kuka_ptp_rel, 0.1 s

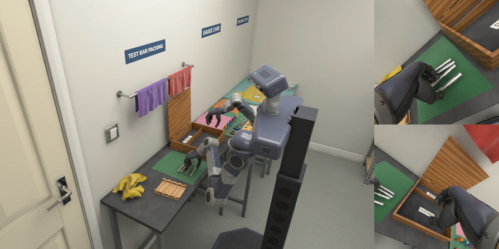R joints 64 59 -58 130 48 -101 37, 424 -241 1024, 11 0 -99, 99 0 11, 39, tips 15 20 124, 21 74 125, 4 74 125, -13 74 122, -27 76 110. L joints -4 21 -46 103 -13 -93 47, 432 -16 836, 0 0 -100, -100 1 0, 34, tips 15 -22 124, 21 -71 125, 4 -71 125, -12 -72 122, -28 -74 109. Torso joints 556. Base. Camera -173 1129 1831, 44 -76 -48, -86 -50 1

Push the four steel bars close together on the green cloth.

R: GRIP(38.5)
L: PTP_REL {A1 -0.12, A2 0.41, A3 0.15, A4 -0.11, A5 0.26, A6 -0.21, A7 -0.02}
L: GRIP(41.1)
